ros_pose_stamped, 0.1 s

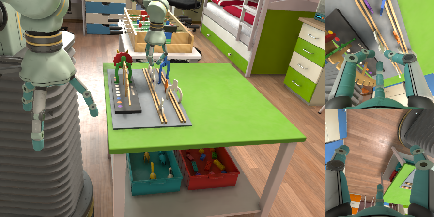R 335 -455 318, 0 0 -100, 0 100 0, 142, tips 0 -82 147, 71 41 147, -71 41 147. L 511 298 162, -1 0 -100, 97 22 0, 25, tips 0 21 147, 18 -10 146, -18 -10 147. Base. Camera 538 -944 650, 2 86 -51, 100 2 9
right_pose: {position: {x: 0.3350, y: -0.4552, z: 0.3178}, orientation: {x: 0.000, y: -1.000, z: -0.001, w: 0.001}}
right_gripper: {position: 0.1421}
right_thumb: {thumb_x: 0.0000, thumb_y: -0.0818, thumb_z: 0.1467}
right_index: {index_x: 0.0707, index_y: 0.0408, index_z: 0.1467}
right_middle: {middle_x: -0.0707, middle_y: 0.0408, middle_z: 0.1467}
left_pose: {position: {x: 0.5112, y: 0.2984, z: 0.1616}, orientation: {x: -0.623, y: -0.783, z: 0.000, w: 0.003}}
left_gripper: {position: 0.0254}
left_thumb: {thumb_x: 0.0000, thumb_y: 0.0207, thumb_z: 0.1466}
left_index: {index_x: 0.0177, index_y: -0.0104, index_z: 0.1462}
left_middle: {middle_x: -0.0182, middle_y: -0.0104, middle_z: 0.1466}
base: {forward: 0.0000, left: 0.0000, turn_left: 0.000}

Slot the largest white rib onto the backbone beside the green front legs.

right_pose: {position: {x: 0.3353, y: -0.4554, z: 0.3176}, orientation: {x: 0.000, y: -1.000, z: -0.001, w: 0.000}}
left_pose: {position: {x: 0.5118, y: 0.2989, z: 0.1574}, orientation: {x: -0.623, y: -0.782, z: 0.000, w: 0.003}}
left_gripper: {position: 0.0253}
left_index: {index_x: 0.0180, index_y: -0.0105, index_z: 0.1463}
left_middle: {middle_x: -0.0176, middle_y: -0.0102, middle_z: 0.1468}
base: {forward: -0.0001, left: 0.0002, turn_left: 0.000}
